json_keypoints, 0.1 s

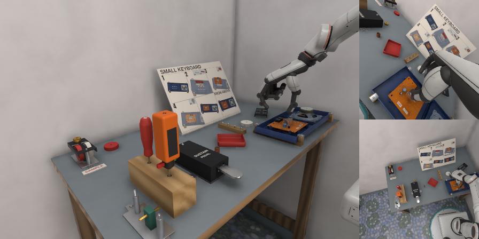R 505 -42 104, 0 0 -100, 91 42 0, 43, tips 21 20 176, 22 106 168, 9 62 106, -14 57 94, -30 55 84. Camera 55 762 364, 77 -55 -33, -59 -80 -4
{"arm": {"points": [504.5, -42.0, 223.5, 476.1, -55.5, 103.5, 533.0, -29.0, 103.5], "thumb": [21.5, 20.1, 175.7], "index": [21.6, 106.2, 168.5], "middle": [8.7, 62.1, 105.7], "ring": [-13.9, 57.2, 93.6], "little": [-30.5, 55.3, 84.4]}}

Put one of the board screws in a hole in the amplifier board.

{"arm": {"points": [513.6, -30.4, 225.0, 492.8, -42.9, 104.8, 535.9, -17.0, 105.2], "thumb": [22.5, 29.1, 159.6], "index": [23.6, 96.2, 156.5], "middle": [8.7, 62.1, 105.6], "ring": [-13.9, 57.3, 93.6], "little": [-30.2, 55.3, 84.6]}}
